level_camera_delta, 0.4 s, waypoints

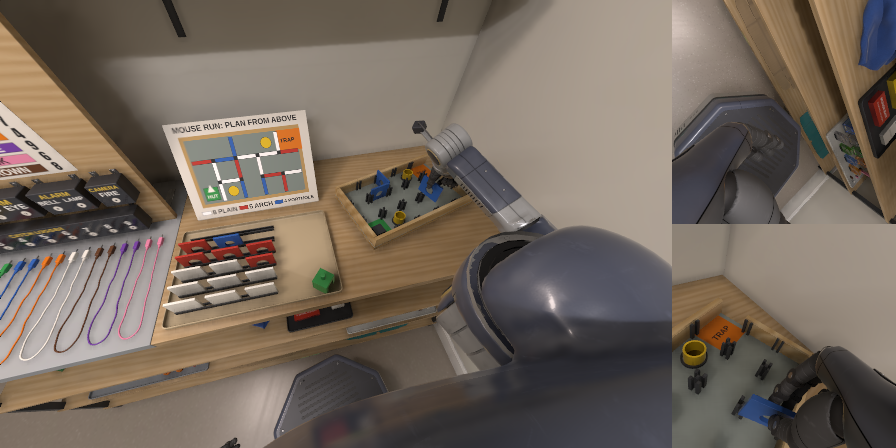R 297 468 516, -11 98 18, 86 1 51, 4, tips 15 36 124, 24 54 126, 7 56 125, -10 40 64, -21 39 58. L -257 780 -120, 87 14 47, 31 -90 -30, 96, tips 15 12 123, 21 -106 124, 4 -106 125, -13 -107 122, -28 -104 102. Base. Head -25 52. Camera 1466, 0 79 61, 100 0 0

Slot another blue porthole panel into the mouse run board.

R520519504500505500496t500502500i499498500m500499500r500500500l500500500 L500500500500500500500 B500500500
